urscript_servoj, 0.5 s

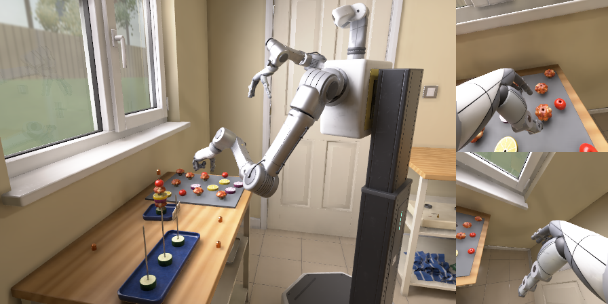R joints 91 50 -58 111 -111 96 -103, 559 -59 430, 0 0 -100, 100 0 0, 104, tips 9 -10 133, 25 112 135, 7 113 135, -11 113 131. L joints 15 26 -25 107 -1 -77 86, 648 265 84, 28 -31 -91, -73 -68 0, 43, tips 12 -10 134, 17 -91 136, 7 -47 80, -11 -43 72. Torso joints 788. Base. Camera -397 1192 536, 67 -70 -26, -73 -69 -1
servoj([1.5869, 0.8783, -1.0140, 1.9417, -1.9344, 1.6727, -1.8032]) # right
rq_move(0) # right
set_thumb([0.009, -0.010, 0.133]) # right
set_index([0.025, 0.112, 0.135]) # right
set_middle([0.007, 0.113, 0.135]) # right
set_ring([-0.011, 0.113, 0.131]) # right
servoj([0.2544, 0.4541, -0.4427, 1.8610, -0.0246, -1.3369, 1.5022]) # left
rq_move(150) # left
set_thumb([0.012, -0.010, 0.134]) # left
set_index([0.017, -0.091, 0.136]) # left
set_middle([0.007, -0.047, 0.080]) # left
set_ring([-0.011, -0.043, 0.072]) # left
set_torso([0.788])
set_base([0.000, 0.000, 0.0000])

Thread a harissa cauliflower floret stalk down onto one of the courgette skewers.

servoj([0.2609, 0.4151, -0.4822, 1.7322, -0.0750, -1.2330, 1.5398]) # left
rq_move(167) # left
set_thumb([0.013, -0.013, 0.134]) # left
set_index([0.017, -0.083, 0.136]) # left
set_ring([-0.011, -0.043, 0.071]) # left
set_base([0.000, 0.000, 0.0004])
